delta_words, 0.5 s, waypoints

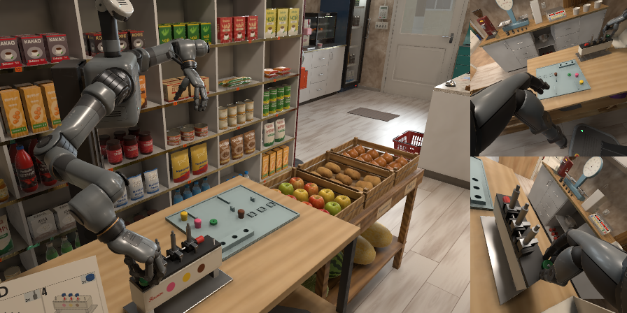R -215 617 707, -1 100 0, 99 1 -15, 21, tips 16 26 124, 25 62 125, 6 65 124, -13 40 65. L -193 397 1466, -34 92 -18, -80 -19 56, 96, tips 17 13 122, 29 -106 123, 6 -107 125, -18 -107 121. Base. Camera 1616, 0 40 92, 100 0 0

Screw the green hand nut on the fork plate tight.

R left 1 down 1 cw 62 close 2t500501500i500498500m500499499r500500500 L up 1 B500500500
